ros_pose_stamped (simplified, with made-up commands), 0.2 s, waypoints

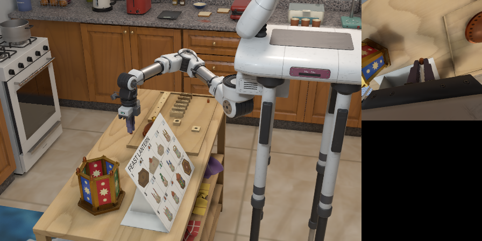R 683 97 189, 0 0 -100, -15 -99 0, 12. Base. Camera 53 1685 1181, 22 -84 -49, -97 -24 -2
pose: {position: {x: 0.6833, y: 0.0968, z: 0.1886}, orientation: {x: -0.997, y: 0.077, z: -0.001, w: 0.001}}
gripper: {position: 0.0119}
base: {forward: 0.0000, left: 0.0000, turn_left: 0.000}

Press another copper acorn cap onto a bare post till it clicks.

pose: {position: {x: 0.6827, y: 0.1504, z: 0.1986}, orientation: {x: -0.997, y: 0.077, z: -0.001, w: 0.002}}
gripper: {position: 0.0000}
